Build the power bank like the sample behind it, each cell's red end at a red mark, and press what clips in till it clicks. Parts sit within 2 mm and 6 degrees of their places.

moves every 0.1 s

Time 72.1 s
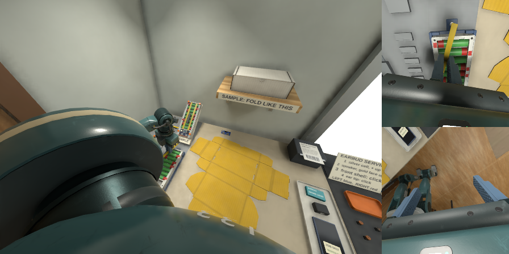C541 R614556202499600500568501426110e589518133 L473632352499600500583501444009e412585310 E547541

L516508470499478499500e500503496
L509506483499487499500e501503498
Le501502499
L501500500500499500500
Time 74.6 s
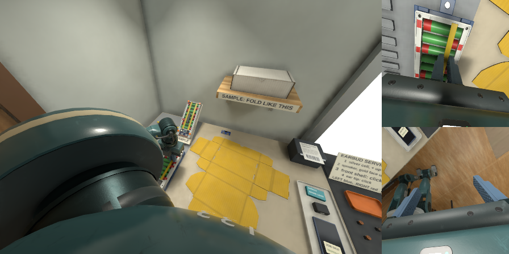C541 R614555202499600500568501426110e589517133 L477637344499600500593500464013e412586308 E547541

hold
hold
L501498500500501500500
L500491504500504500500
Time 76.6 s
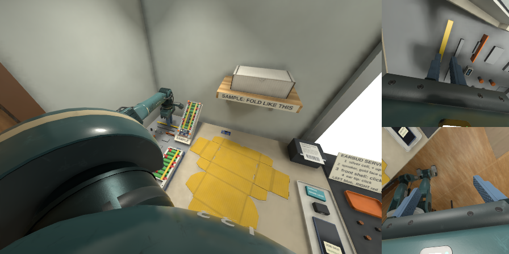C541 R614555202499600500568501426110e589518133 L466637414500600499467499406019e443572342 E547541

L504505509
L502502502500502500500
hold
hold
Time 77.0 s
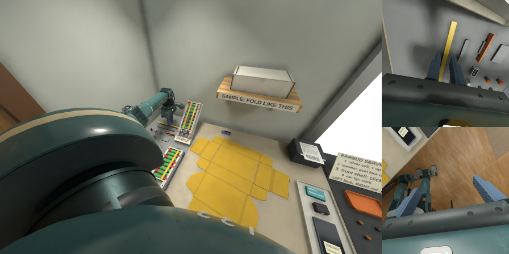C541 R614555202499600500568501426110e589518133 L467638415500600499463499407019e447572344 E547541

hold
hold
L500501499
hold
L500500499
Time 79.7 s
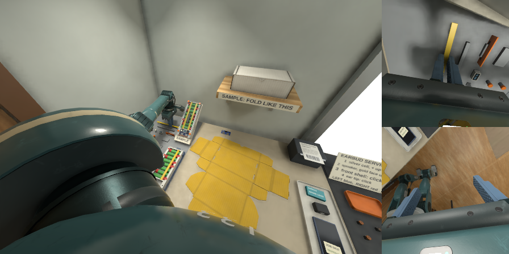C541 R614555202499600500568501426110e589518133 L467641415500600499463500407009e452577342 E547541

L496480487500490500500
L493477474500480500500
L489481461500472500500
L487489452500468499500e454514468
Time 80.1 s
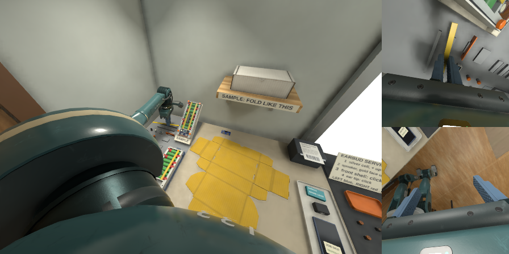C541 R614555202499600500568501426110e589518133 L464632405500600500487500401009e438582335 E547541

L487496448500467499500e453509465
L488499446499466500500e457505464
L493501446499466500500e465505465
L499502445499466499500e470504466
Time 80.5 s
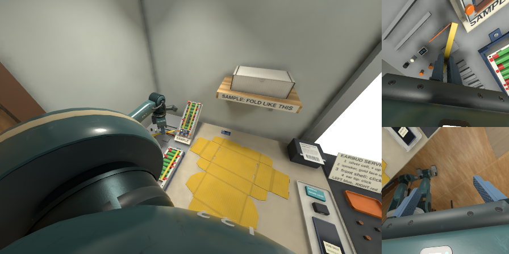C541 R614555202499600500568501426110e589518133 L459631384499600501535501406009e421585320 E547541

L507502446499465499500e474499471
L514502447499465499500e479496477
L518503448499466500500e485498480
L518505449499467499500e490503480
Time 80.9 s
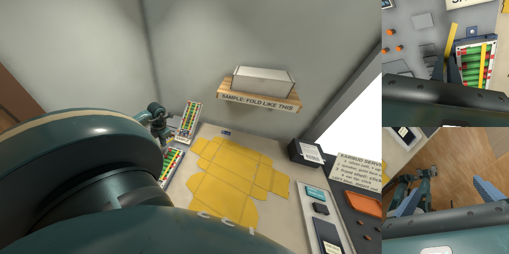C541 R614555202499600500568501426110e589518133 L464631361499600500576501434009e411584309 E547541

L516507456499471499500e492501484
L513508465500476499500e494500488
L507506481500486500500e498502493
L503503493
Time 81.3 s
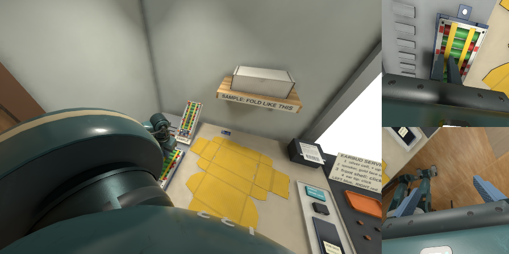C541 R614555202499600500568501427110e589518133 L469634347499600500593501463009e409585304 E547541

L501500499499499500500
L500500500
hold
L500503501
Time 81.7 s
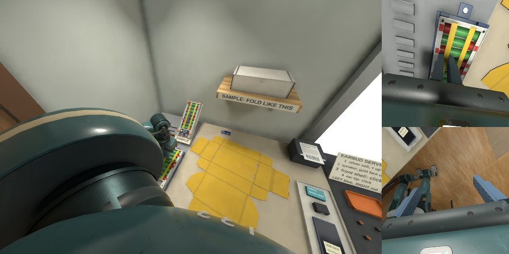C541 R614555202499600500568501427110e589518133 L469634347499600499593500464009e409585304 E547541

L500506500
L500506500
L500505500
L500508500
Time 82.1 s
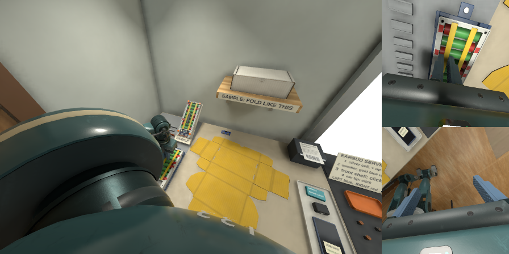C541 R614555202499600500568501426110e589518133 L469636347499600499593500464009e409586303 E547541

L500511499
L500513499
L500514499
L500515499499500499500
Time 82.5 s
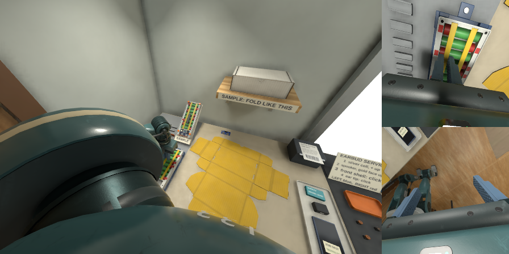C541 R614556202499600501568501426110e589518134 L469637348499600500593501464009e409586304 E547541

L500514499
L499507499
L500501500
L500500500
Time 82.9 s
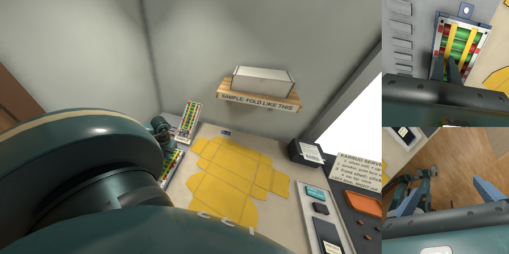C541 R614555202499600501568501427110e589518133 L469637347500600500593500464009e409586303 E547541

L500499500
hold
hold
L500499500499500500510
L500499500499500500508
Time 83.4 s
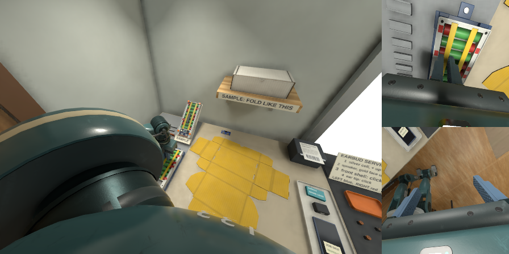C541 R614555202499600500568501426110e589518133 L469637347500600499593499464014e409586303 E547541

hold
hold
L500495501
L504486502
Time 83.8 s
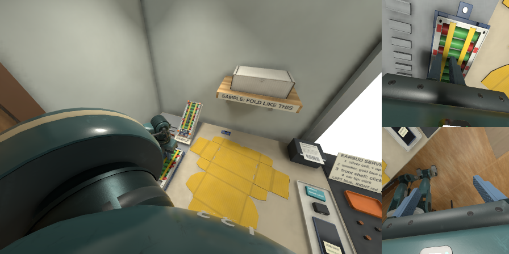C541 R614555202499600500568501426110e589518133 L470635347500600499593499464017e409586303 E547541

L516481506501500501536e507493522
L535487511502500500500
L549495517503500499500
L554500520506500497500
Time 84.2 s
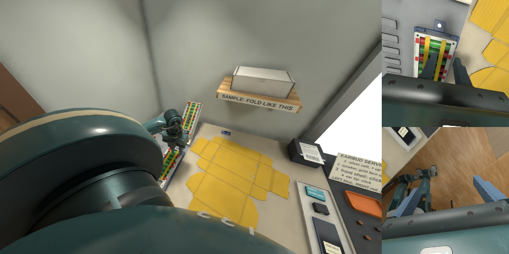C541 R614556202499600500568501426110e589518133 L485631352501600502593500464039e417585315 E547541

L555503520509500496500
L555505520511500495500e543520515
L556505521511500495500e546521511
L556505522510500495500e543513513
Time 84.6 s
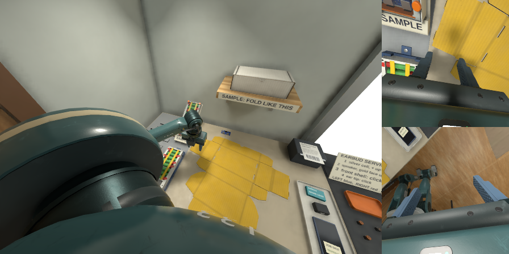C541 R614555202499600500568501427110e589518133 L508632361506598517593500464052e434592323 E547541

L555506524510500495500e541504516
L554507526511500496500
L553508527510500496500
L551508528508501496500e542498511
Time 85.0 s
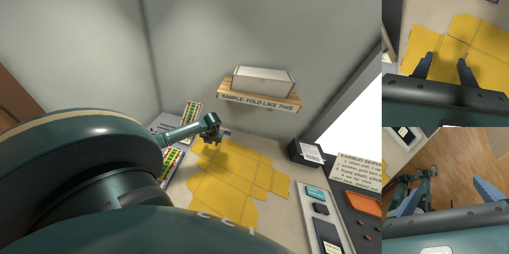C541 R614555202499600500568501426110e589518133 L531635372511595530593501464052e453595329 E547541

L549509531506501497500e541489516
L545509535e544484517
L540509538e545480516
L534507541500500499500e545479512
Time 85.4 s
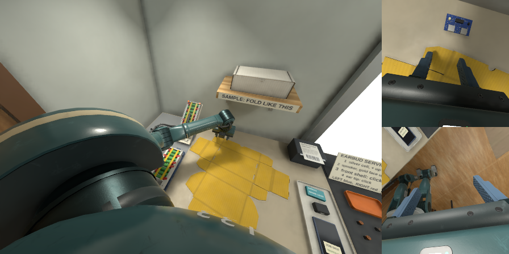C541 R614555202499600500568501427110e589518133 L549639387513593534593501463052e471588336 E547541

L526506537e540481507
L518505526e530483505
L510503515e517488503
L504501507e506494502
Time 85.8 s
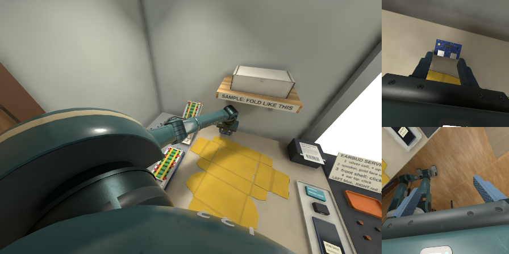C541 R614555202499600500568501426110e589518133 L555640397513593534593500463052e484581338 E547541

L501501501e501499500
hold
hold
L503504504
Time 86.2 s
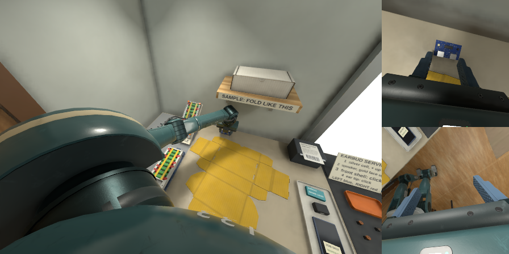C541 R614556202499600500568501426110e589518133 L555641397513593534593500463052e485581338 E547541

L506506507
L505507507
L502506504
hold
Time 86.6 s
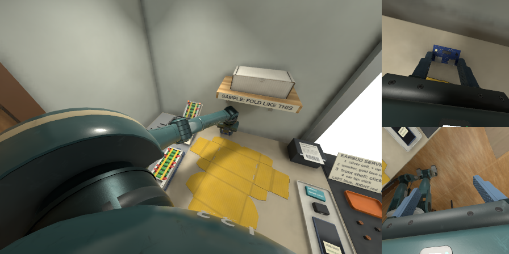C541 R614556202499600500568501427110e589518133 L557643399513593534593500463052e489579337 E547541

hold
hold
L500500500500500500483
hold
hold
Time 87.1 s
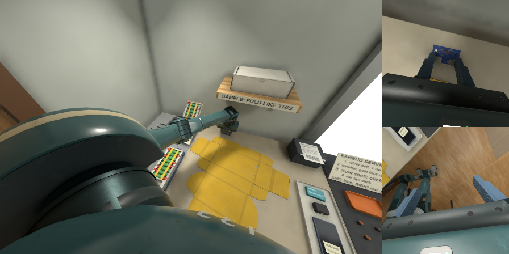C541 R614555202499600500568501427110e589518133 L557643399513593534593500463041e489579337 E547541

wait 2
L500500500500500500493
L499498497
L496494492500500500504
L491491483
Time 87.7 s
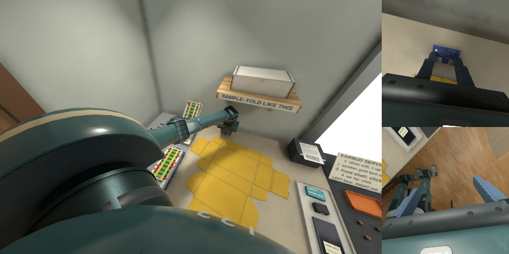C541 R614556202499600500568501426110e589518133 L556642397513593534593500463041e487580338 E547541

L484491470
L479491461500502500500
L476492457500504500500
L475492456499507500500
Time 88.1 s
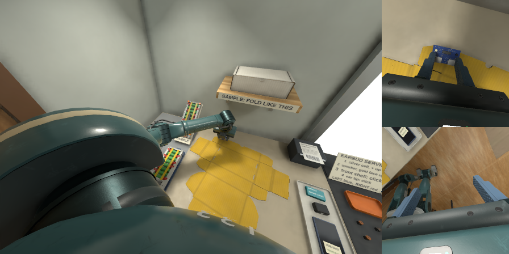C541 R614555202499600500568501426110e589518133 L547638381515593534591500459041e470585338 E547541

L473492457499510500500
L472490459499512501500
L470488461499513501500
L469488462499513500500
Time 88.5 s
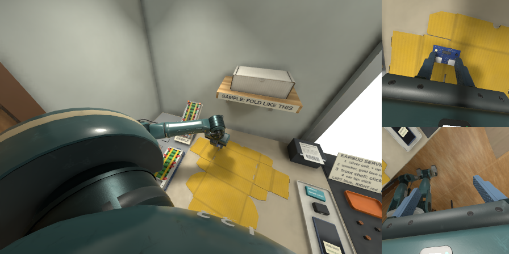C541 R614556202499600500568501426110e589518133 L535633365520593531583500444041e451584338 E547541

L467489462499513500500
L467492463499513500500
L467494463500513501500
L469496466500512500500
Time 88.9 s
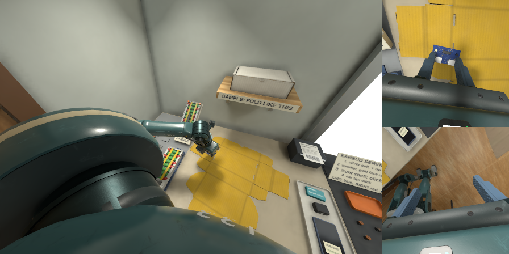C541 R614556202499600500568501426110e589518133 L521629349526593527572500430041e434575337 E547541

L474498471499509500500
L483499481499506500500
L493500491
L498500498
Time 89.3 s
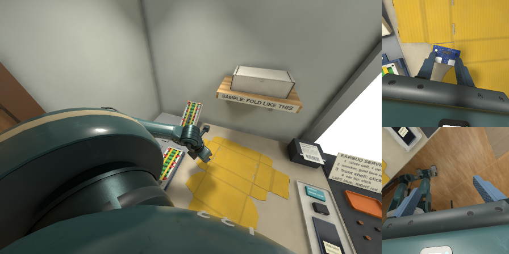C541 R614556202499600500568501427110e589518133 L515629342528593524566499425041e425568336 E547541

L500500500
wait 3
L500500501
hold
L500500501
hold
hold
B500499501
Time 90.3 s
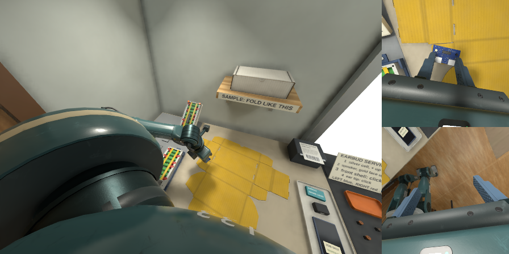C541 R614555202499600500568501426110e589518133 L515629343528593524566499425041e425568336 E547541

B498497508
B495493521
B492489537
B490484551
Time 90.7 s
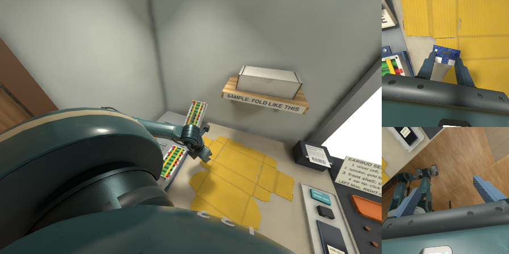C541 R614555202499600500568501427110e589518133 L515629343528593524566499425041e425568336 E547541

B488480562
B486478569
B485477574
B485476574
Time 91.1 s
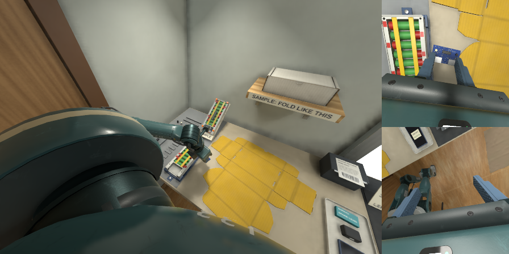C541 R614556202499600500568501427110e589518133 L515629343528593524566499425041e425568336 E547541

B486478570
B488480562
B490483553
B492487540
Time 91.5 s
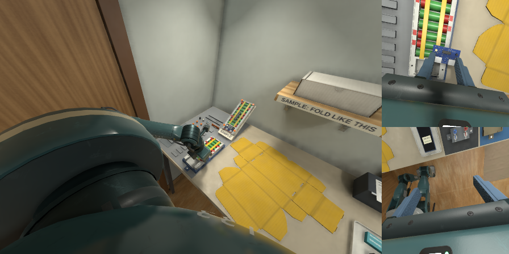C541 R614555202499600500568501426110e589518133 L515629343528593524566499425041e425568336 E547541

B495493525
hold
hold
hold
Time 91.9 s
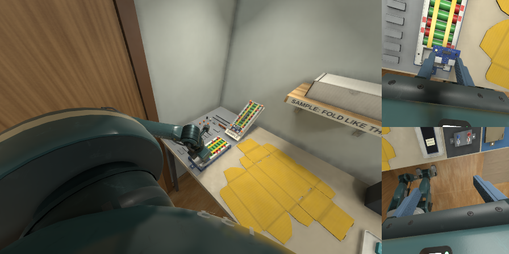C541 R614555202499600500568501426110e589518133 L515629343528593524566499425041e425568336 E547541

hold
hold
hold
L494504502
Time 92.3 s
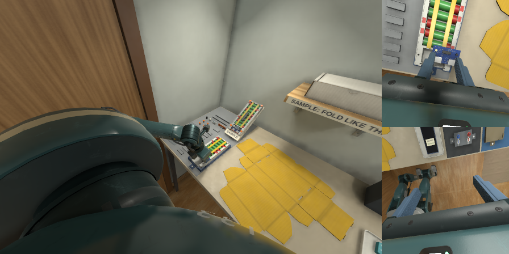C541 R614556202499600500568501427110e589518133 L515629343528593524566499425041e425568336 E547541

L487507505499501500500
L483508507
L484507506499501500500
L490504503
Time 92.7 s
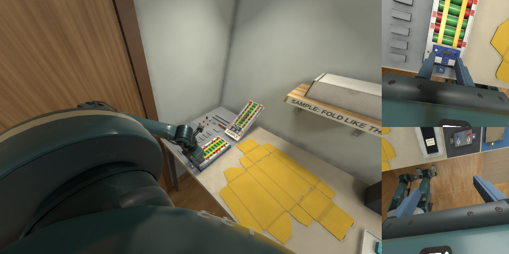C541 R614555202499600500568501426110e589518133 L509632345528593522565499424041e421562335 E547541

L496501501
hold
hold
L500503500499500506500
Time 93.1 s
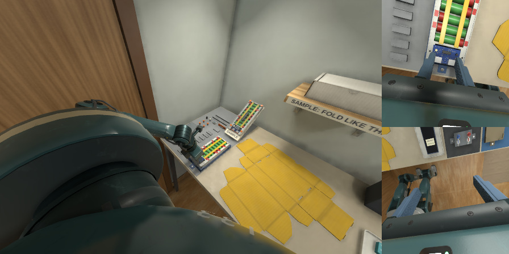C541 R614555202499600500568501427110e589518133 L508632345527594522565499424041e420561335 E547541

L500504500498500510500
L501504500498500509500
L501503500499500506500
L503502500
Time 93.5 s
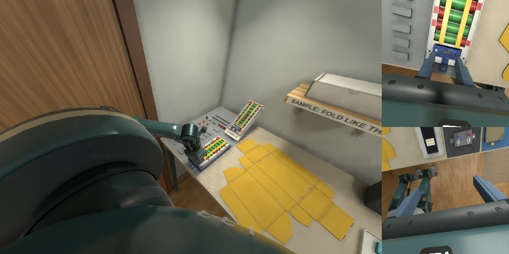C541 R614555202499600500568501427110e589518133 L509634345516597520565505424041e425567336 E547541

L505500501
L504501501500500497500
L502502500501500493500
L500502500502500491500
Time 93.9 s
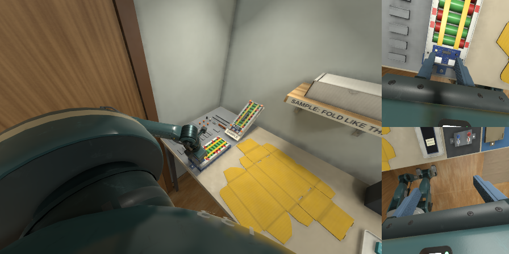C541 R614555202499600500568501427110e589518133 L510635345522595521565502424041e425567336 E547541

L500502500502500491500
L499501500
L499501500
hold
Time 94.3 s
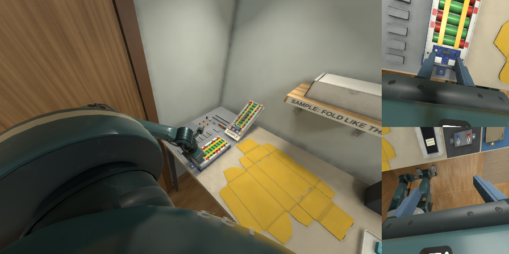C541 R614556202499600500568501426110e589518133 L509635345528593522565499424041e421564335 E547541

hold
hold
L499500500500500500510
L499500500500500500506
hold
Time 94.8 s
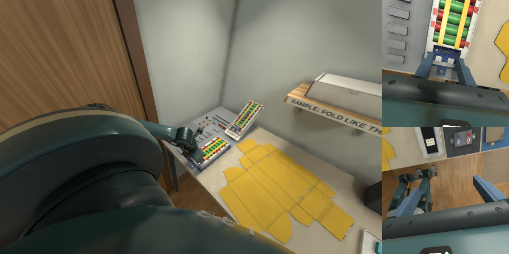C541 R614556202499600500568501426110e589518133 L509635345528593522565499424047e421564335 E547541

hold
L500496501499499500500
L499489503498497502500
L498487508497494504500
L498492514495490505500
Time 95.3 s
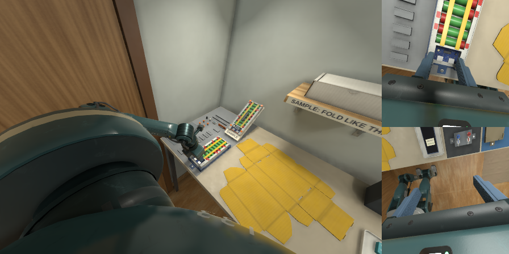C541 R614555202499600500568501426110e589518133 L509632347524595521569499427047e422563336 E547541

L497498519493487506500
L497500521493486507500
L497500520492487507500
L497500520492487506500
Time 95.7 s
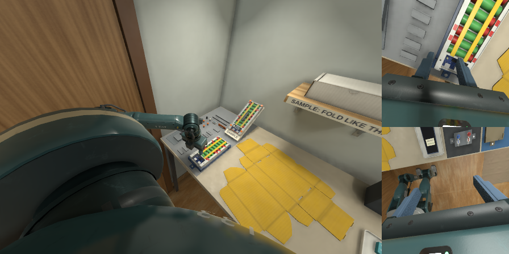C541 R614555202499600500568501427110e589518133 L507631355512598514581499442047e427567337 E547541

L497500520492487505500
L497500519492486505500
L498500517492488505500
L499500514493490504500
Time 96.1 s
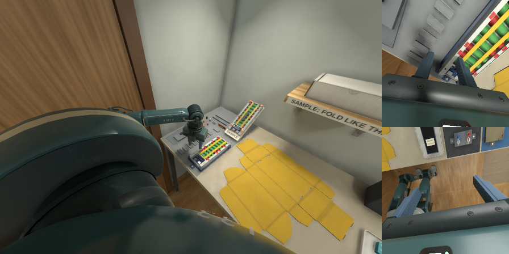C541 R614555202499600500568501426110e589518133 L506631363502600503591499458047e433571339 E547541

L499500510495493502500
hold
hold
hold
